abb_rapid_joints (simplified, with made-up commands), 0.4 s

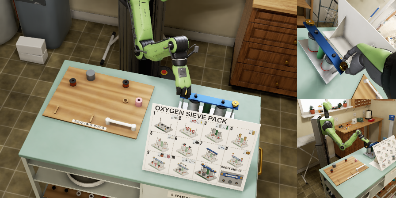R joints 33 15 106 -104 21, 587 -277 149, 1 0 -100, 91 -42 1, 6, tips 4 34 124, 28 65 127, 6 44 70, -10 42 62. Torso joints 706. Base. Camera 1392 -1107 1500, -49 39 -78, 58 81 4
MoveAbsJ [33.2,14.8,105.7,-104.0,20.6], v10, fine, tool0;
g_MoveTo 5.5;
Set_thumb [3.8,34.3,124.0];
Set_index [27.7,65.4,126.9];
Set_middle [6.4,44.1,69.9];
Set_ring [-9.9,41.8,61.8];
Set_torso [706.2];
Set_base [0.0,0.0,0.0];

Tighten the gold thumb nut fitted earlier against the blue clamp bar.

MoveAbsJ [33.3,13.9,105.8,-104.6,20.2], v20, fine, tool0;
g_MoveTo 0.0;
Set_thumb [19.2,44.5,119.6];
Set_index [19.1,45.6,118.7];
Set_ring [-9.9,41.9,62.2];
